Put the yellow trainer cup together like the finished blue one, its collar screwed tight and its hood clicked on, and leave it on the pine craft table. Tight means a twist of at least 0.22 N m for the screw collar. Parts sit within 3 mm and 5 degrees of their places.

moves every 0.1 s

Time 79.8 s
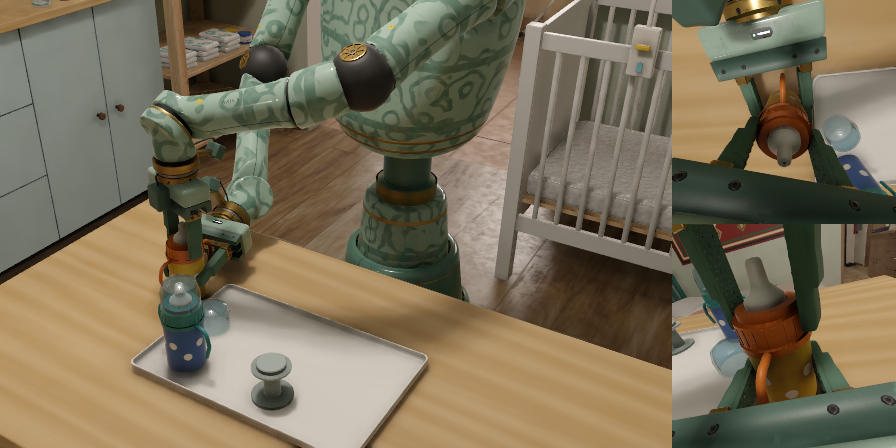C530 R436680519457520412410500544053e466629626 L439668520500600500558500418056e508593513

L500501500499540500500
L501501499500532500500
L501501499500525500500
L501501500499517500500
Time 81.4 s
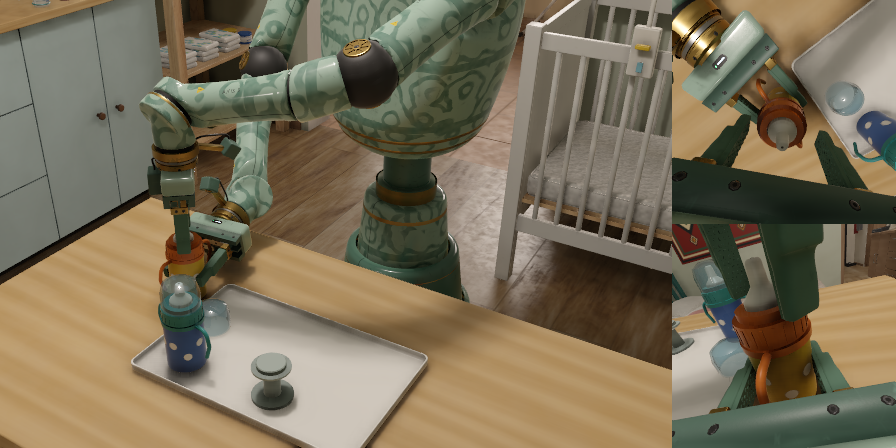C530 R436680519457520412410500544053e465629627 L440661520500600499519499402075e509591510

L508466486501477500500
L512472479501467500500
L515482474500461499500
L515493472500459499500e514487484
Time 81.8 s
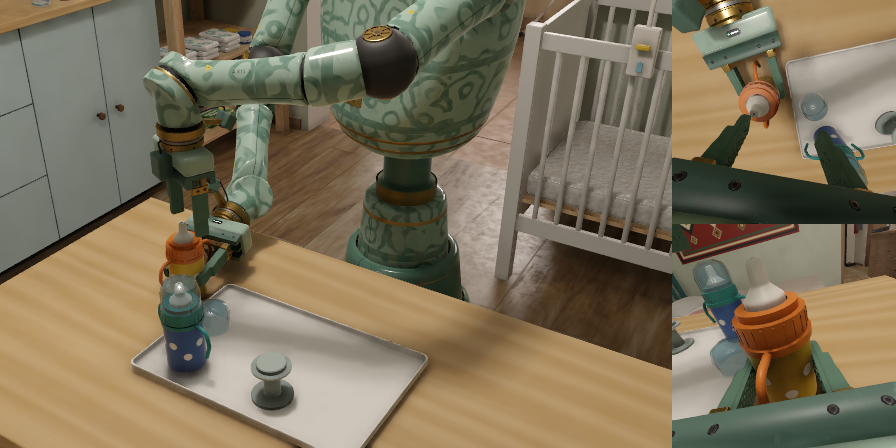C530 R437680518457520412410500544053e465629627 L445650510500600499563500422075e515584502

L515503473500459500500e513491486
L514512475500459500500
L512521479500459500500
L509528483500459500500
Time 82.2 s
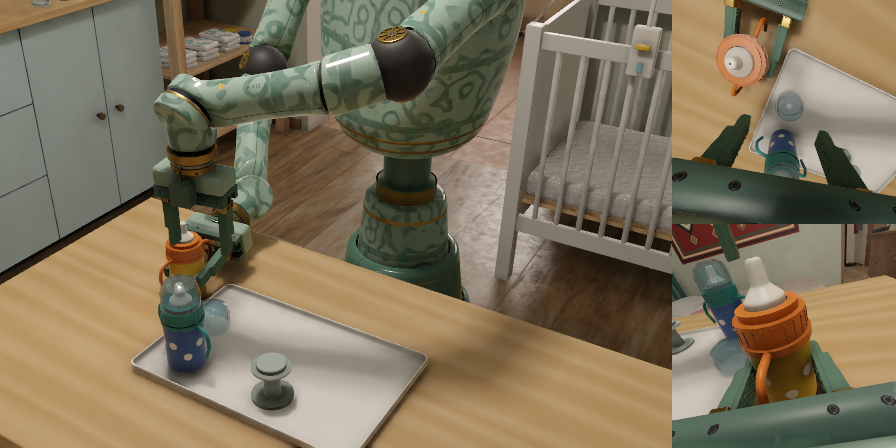C530 R437680518457520412410500544053e465629626 L450656500500600500596500473075e520583497

L507534488500462500500
L504538492500467500500
L503535496500477500500
L502527498499490500500
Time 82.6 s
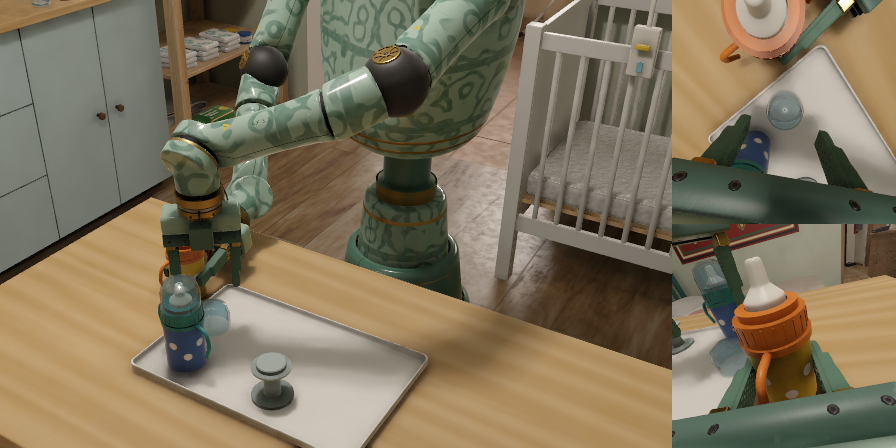C530 R436680518457520412410500544053e465629627 L452670497501600500599499514075e519590501

L501517500
hold
hold
hold
L500501500
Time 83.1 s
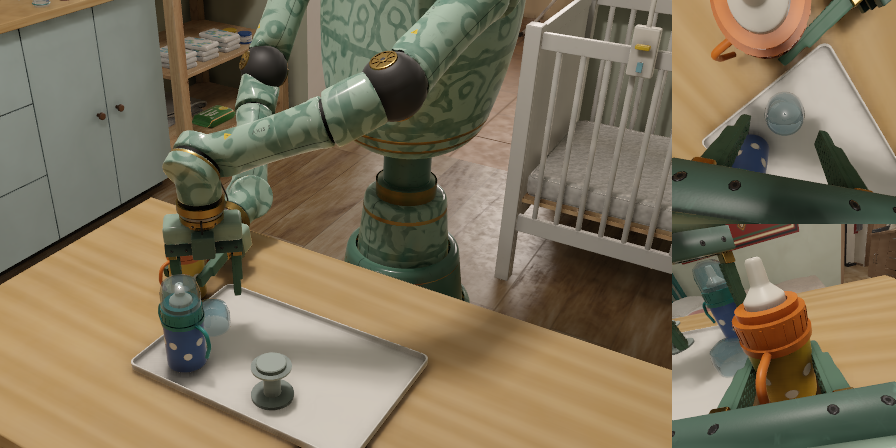C530 R436680519457520412410500544053e465629626 L452673497501600499599499514075e519593502

L500506500500500501500
L500515501
L500521502
L500524502
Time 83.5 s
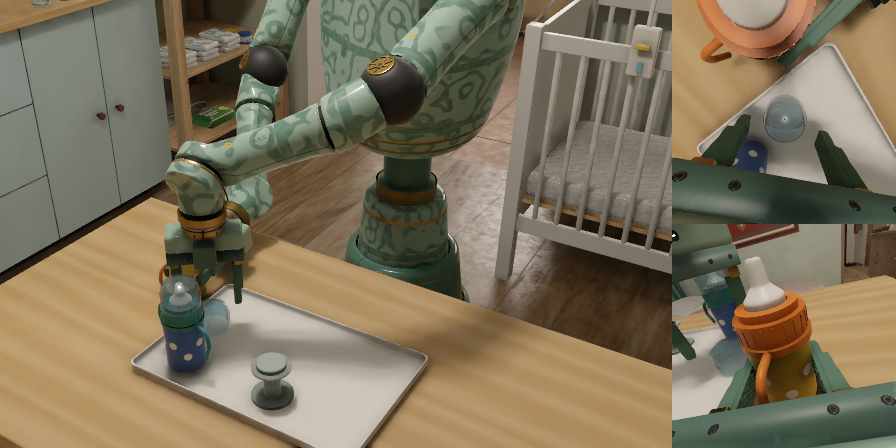C530 R436680518457520412410500544053e465629626 L452678497500600499599500514075e518595504

L500523502
L500518501500500501500
L500511501
hold
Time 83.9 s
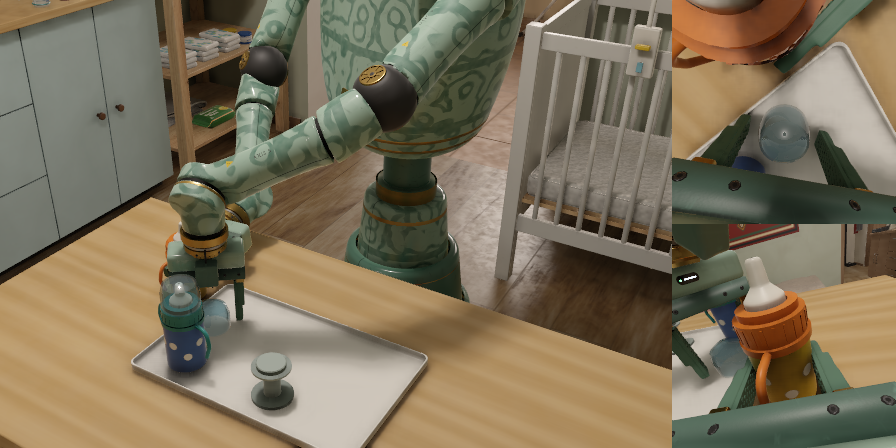C530 R436680518457520412410500544053e465629626 L452686498499600500599501514075e516599509

hold
hold
L500501500500500500460
L500501500500500500460
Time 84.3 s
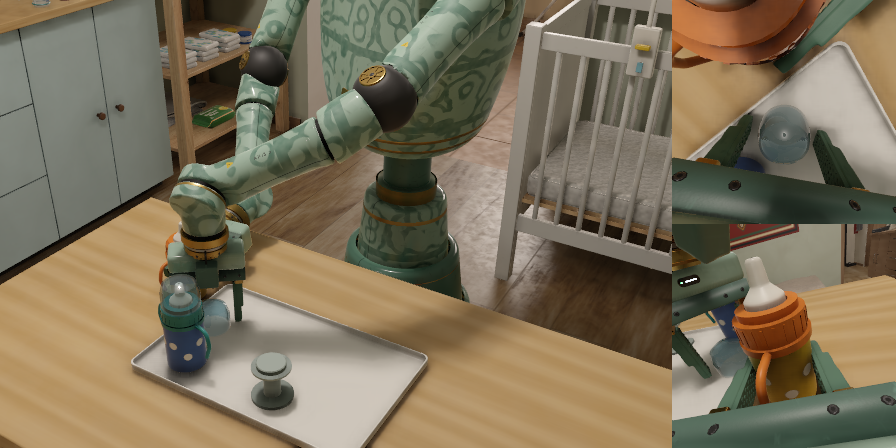C530 R436680519457520412410500544053e465629626 L452686498499600500599501514071e516599509

L500501500500500500460
L500501500500500500490
L500497500500500500490
L500489501500500500490
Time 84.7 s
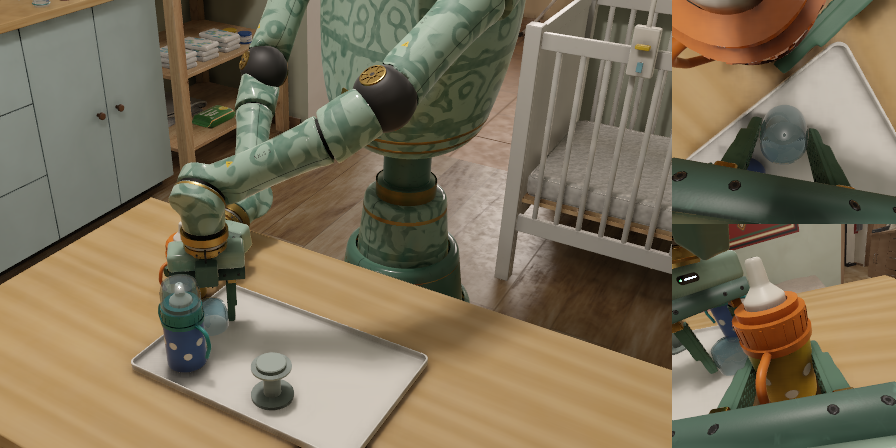C530 R436680519457520412410500544053e465629626 L452685498499600500599501514051e516599508

L500477501500500500490
L500464501500500500490e508477479
L498453503
L497447505501500499500
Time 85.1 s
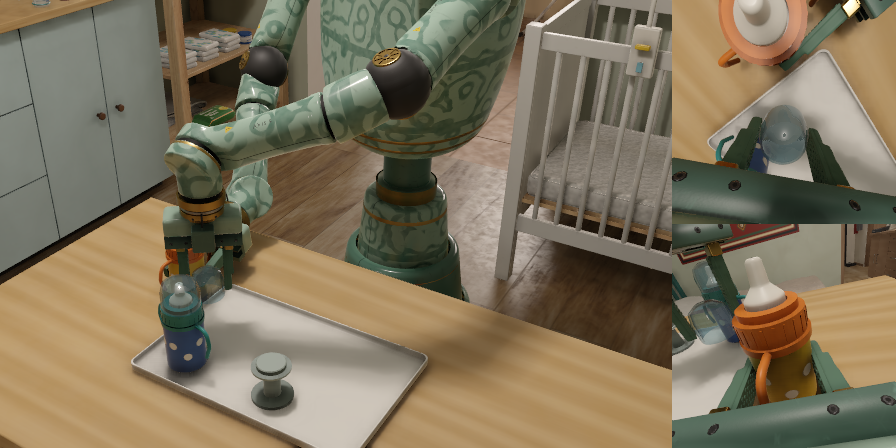C530 R436680518457520412410500544053e465629627 L451668499499600499599501514051e519591501

L495446510
L491448516
L485460526
L478478539
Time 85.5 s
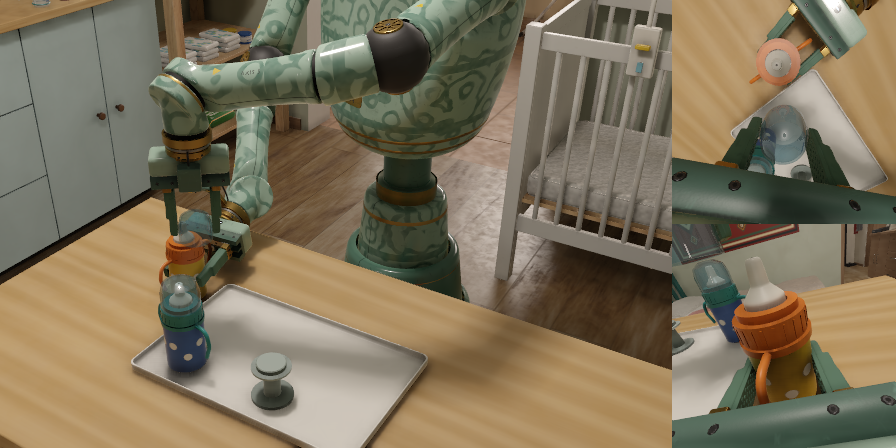C530 R437680518457520412410500544053e465629626 L446649507499600500599501514051e518581498

L477499541500500499500
L481517534e476505523
L488524522
L494520510
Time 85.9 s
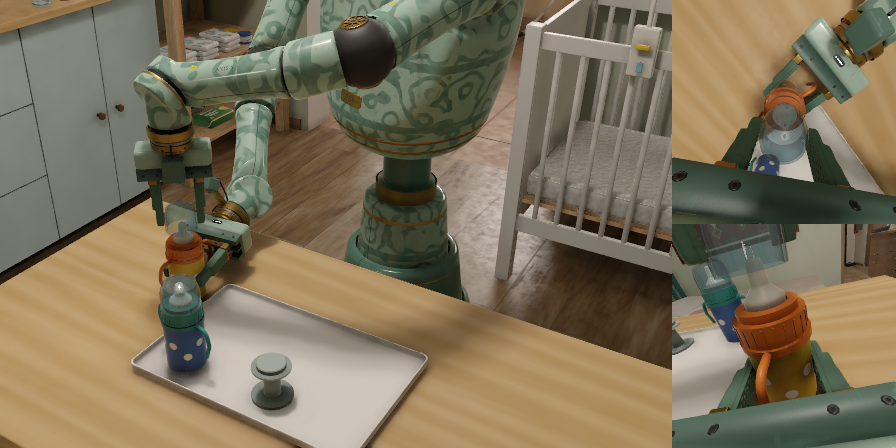C530 R436680519457520412410500544053e465629627 L439655520501600500599499514051e508583507

L499513503
L500506501
hold
hold
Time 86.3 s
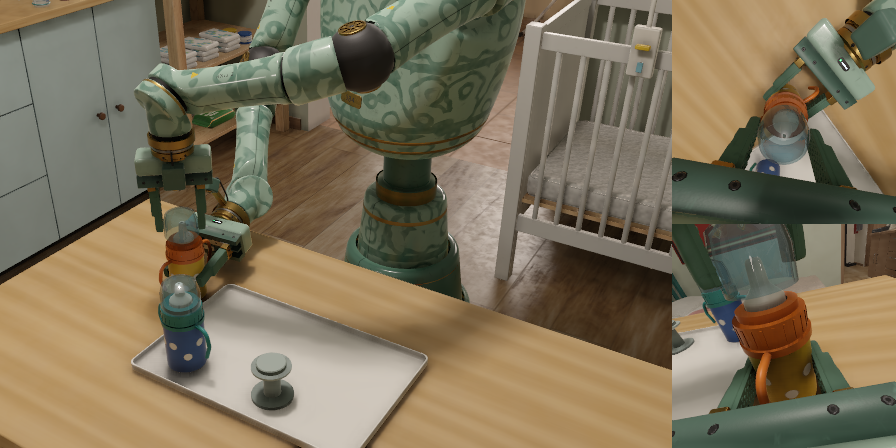C530 R436680519457520412410500544053e465629627 L439657520500600500599500514055e508585508

hold
L501501501
L502503502
L502505502
L501505501
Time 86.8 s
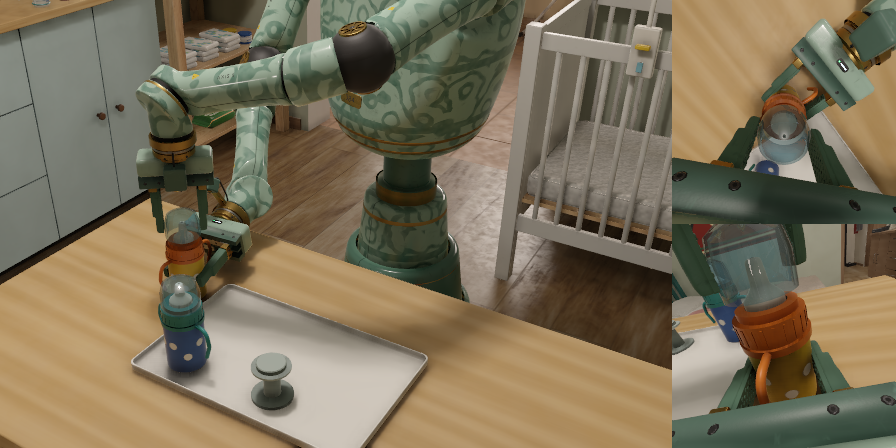C530 R436680519457520412410500544053e465629627 L439658520500600500599500514055e508585508

L500505500
L500506500
L500506501
L500506501
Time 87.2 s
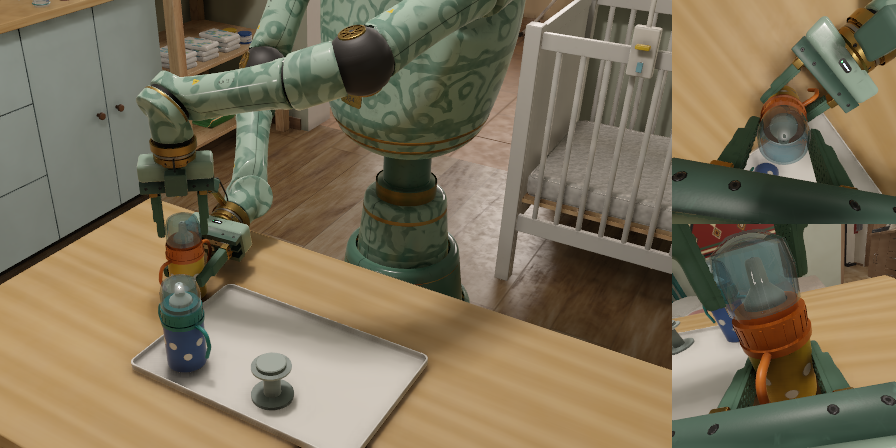C530 R436680519457520412410500544053e465629627 L439660520500600500599500514056e508586509

L500506500
L500506500
L501507500
L501509500
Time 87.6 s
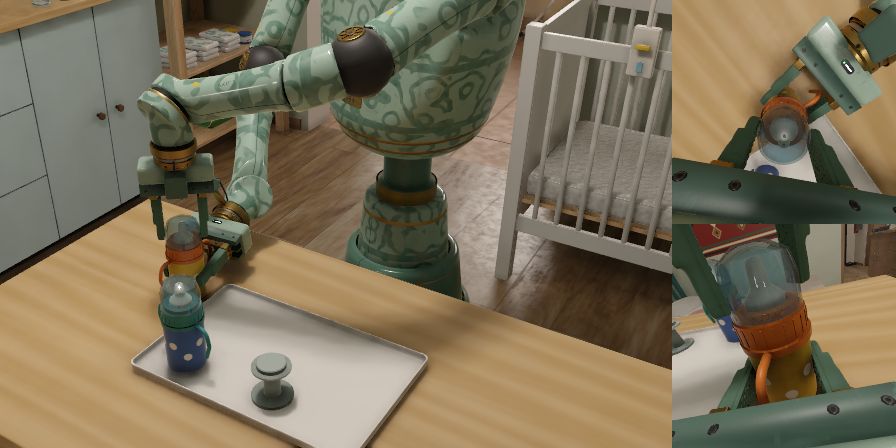C530 R436680519457520412410500544053e465629627 L439661521500600500599500514056e508587510

L501510500
R500502500500500500500 L500501500500500500500
hold
hold
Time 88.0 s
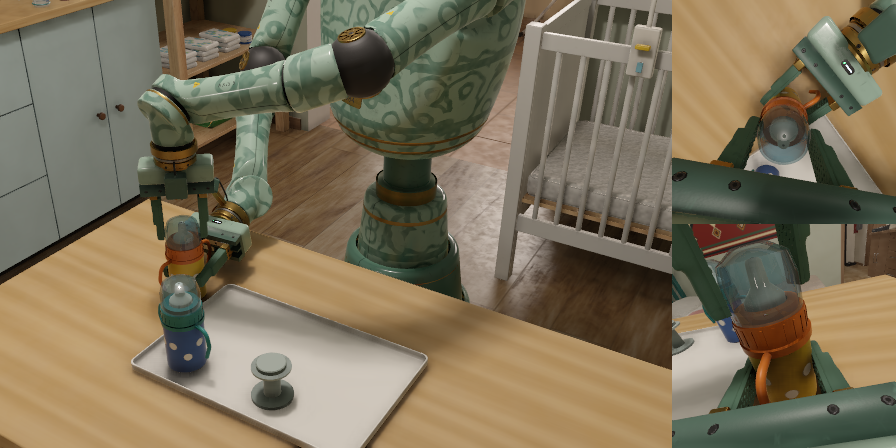C530 R436680518457521412410500544053e465629627 L439661520500600500599500514056e508587510

R500502500
hold
hold
L501500500
L501499500
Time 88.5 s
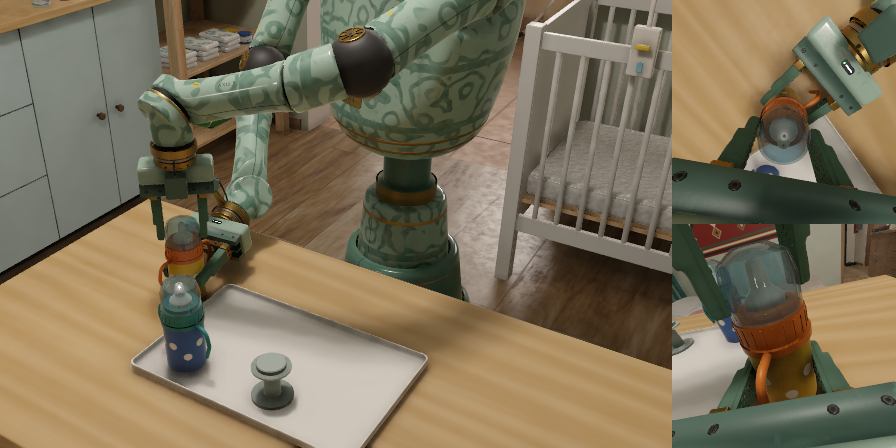C530 R436680518457520412410500544053e465629626 L439661521499600500599501514056e508587509

hold
hold
hold
L500501500500500500500
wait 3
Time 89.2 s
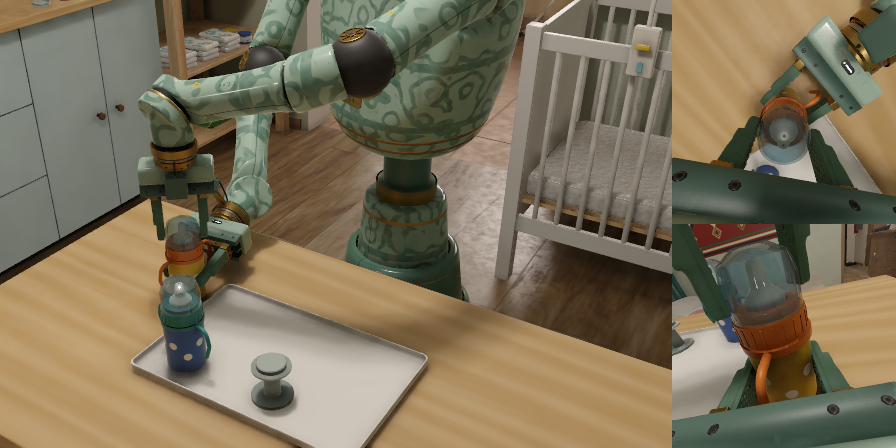C530 R436680518457521412410500544053e465629626 L439661520499600500599501514056e508587509

R500502501500500500532 L501501500500500500529
hold
hold
hold
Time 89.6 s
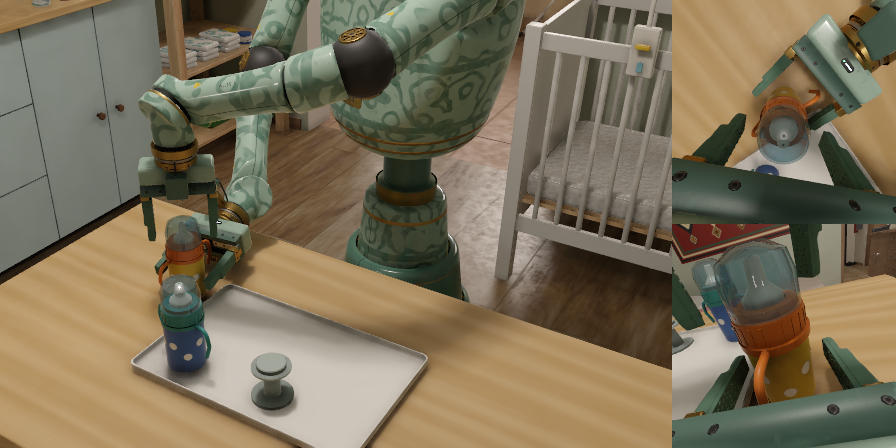C530 R436680519457521412410500544085e465629627 L439662520499600500599501514085e508587509

R502500502 L500498501
R505498510 L500490501500500499500
R510495521 L500480500
R517491534 L500468500
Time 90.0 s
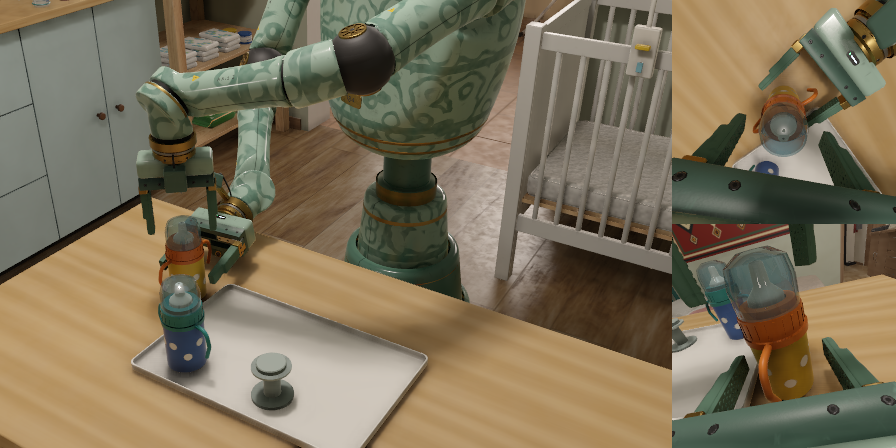C530 R438679523457521412410500544085e465632634 L439657520500600500599500514085e508585508

R520485540 L505461500
R519478539 L515459498
R516474532499500500500 L525463496
R511477521 L533473494
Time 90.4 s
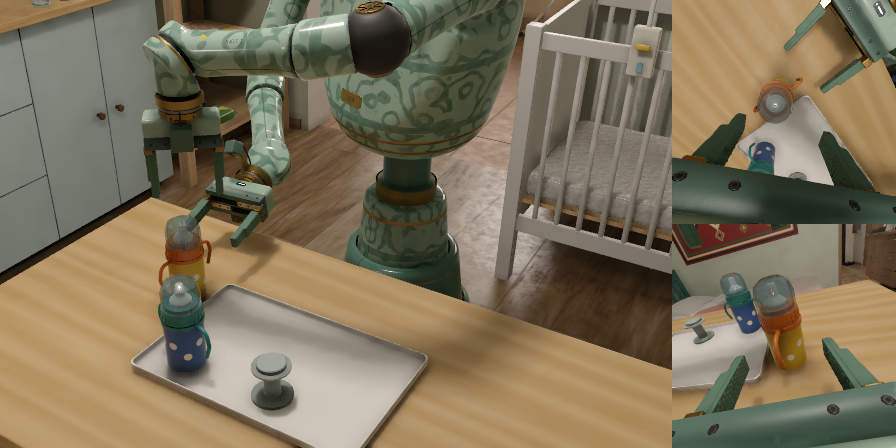C530 R446670538457521412410500544085e465636655 L445640520500600500599500514085e514575500

R506484512 L534484495
R502492505 L527492496
R501498501 L517496497
L508500499
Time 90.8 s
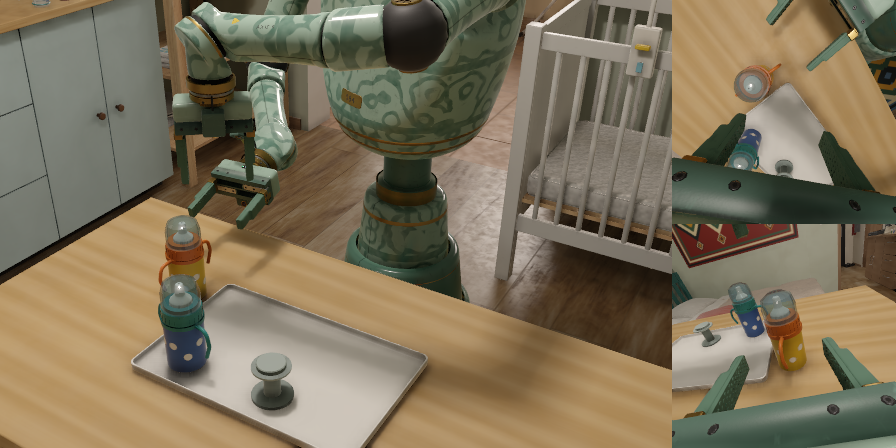C530 R448665541457521412410500544085e464636659 L456635518500600500599500514085e523572493

L503501500
hold
hold
hold
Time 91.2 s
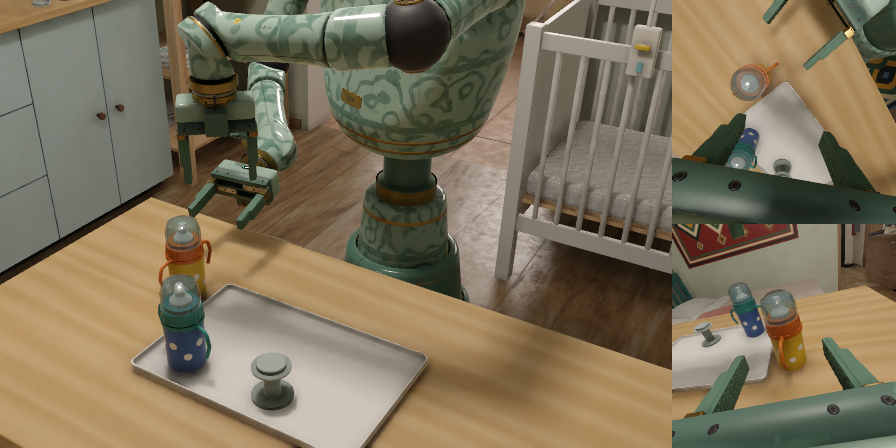C530 R448666541457521412410500544085e465636659 L456635518500600500599500514085e523572492

hold
hold
hold
hold
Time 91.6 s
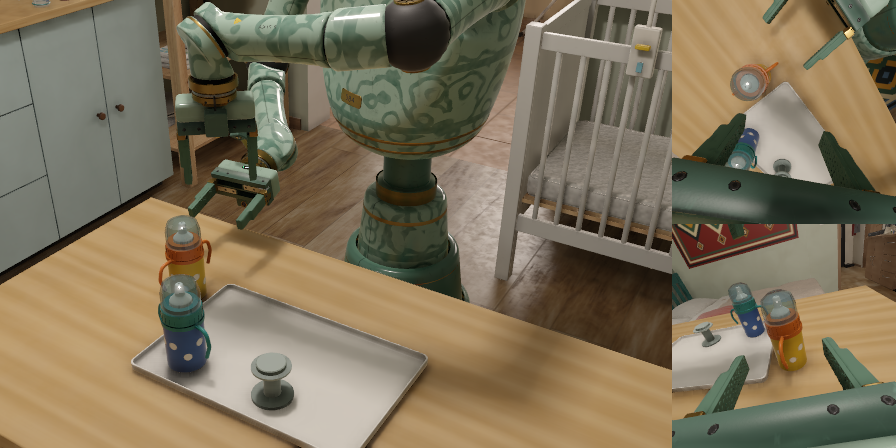C530 R448666541457521412410500544085e465636659 L456635518500600500599500514085e523572492

done
